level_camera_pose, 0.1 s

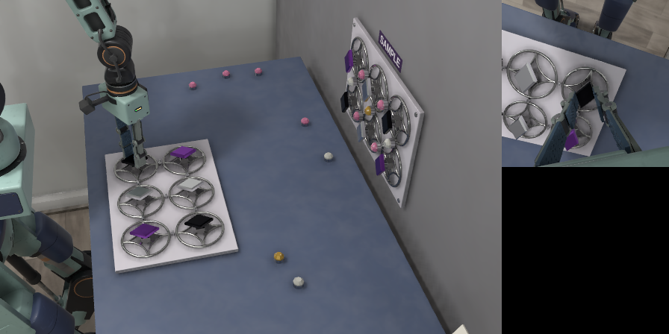R -277 954 1100, 0 100 0, -71 0 71, 31. Base. Camera 1010, -1 67 74, 100 1 0
R431738525500600500429500571031 B500500500

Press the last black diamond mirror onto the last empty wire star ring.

R431738525499600500429500571046
